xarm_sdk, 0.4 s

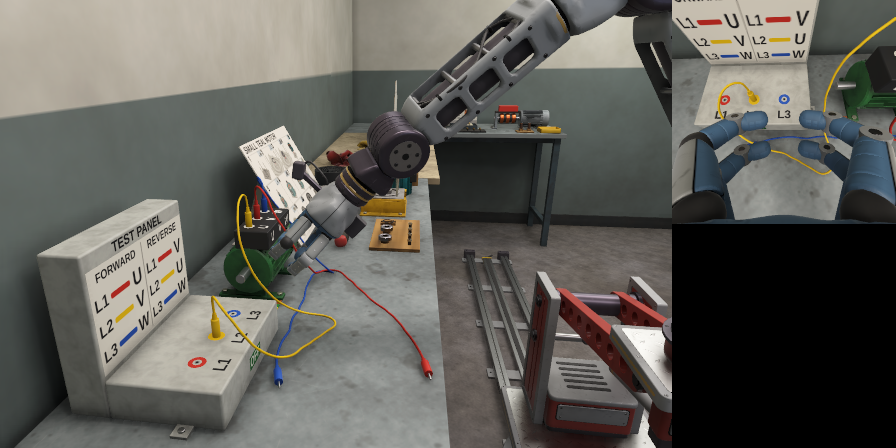R 369 -695 165, 3 -69 -72, -100 -3 -2, 30, tips 19 -23 131, 18 23 131, -18 23 131, -18 -23 131. Base. Camera 1052 -494 458, -93 -16 -32, -16 99 -1
arm.set_servo_cartesian([368.6, -694.7, 165.2, -178.5, -43.7, -89.5])
arm.set_gripper_position(203)
arm.move_thumb(18.6, -23.0, 130.8)
arm.move_index(18.4, 23.0, 130.5)
arm.move_middle(-18.4, 22.8, 130.5)
arm.move_ring(-18.4, -23.0, 130.7)
base.move(0.0, 0.0, 0.0)

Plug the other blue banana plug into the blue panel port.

arm.set_servo_cartesian([462.5, -668.3, 114.0, -179.3, -23.9, -88.3])
arm.set_gripper_position(204)
arm.move_thumb(18.5, -23.2, 130.9)
arm.move_index(18.4, 23.1, 130.5)
arm.move_middle(-18.4, 22.9, 130.4)
arm.move_ring(-18.4, -23.1, 130.6)
base.move(-0.1, 0.0, 0.0)
